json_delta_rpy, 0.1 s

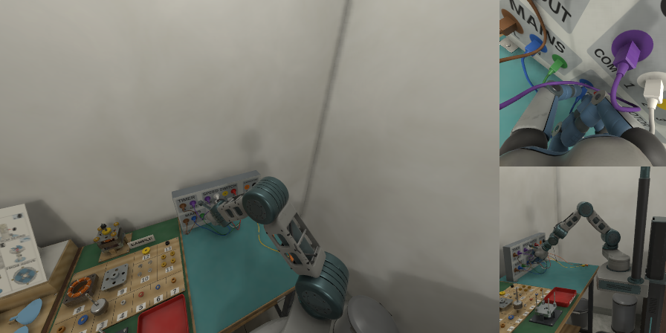R 682 27 86, 71 -2 -71, -2 -100 0, 7, tips 0 -16 157, -23 0 94, 0 10 158, 17 0 122. Base. Camera 22 126 762, 79 -35 -51, -41 -91 0

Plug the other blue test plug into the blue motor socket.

{"arm": {"position": {"x": 2.3, "y": 0.4, "z": -0.5}, "grip": 0.00}}
